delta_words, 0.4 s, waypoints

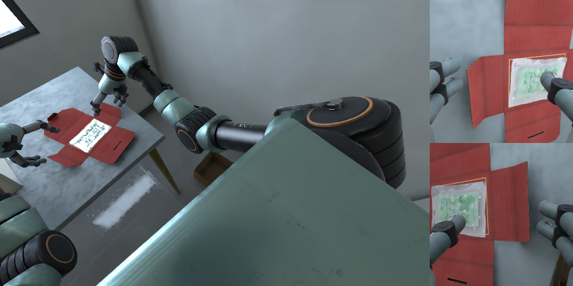R -385 502 442, -53 83 -14, 36 38 85, 75, tips 0 -47 146, 12 46 147, -12 45 146. L -523 490 277, 2 91 41, 43 -38 82, 82, tips 0 50 146, 12 -50 147, -12 -49 147. Base. Camera 1336, 0 87 50, 100 0 0

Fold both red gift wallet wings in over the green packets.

R left 3 down 13 near 8 close 1t500500500i500499500m500500500 L right 4 down 25 away 8 tipaway 0 close 1t500500500i500500500m500500500
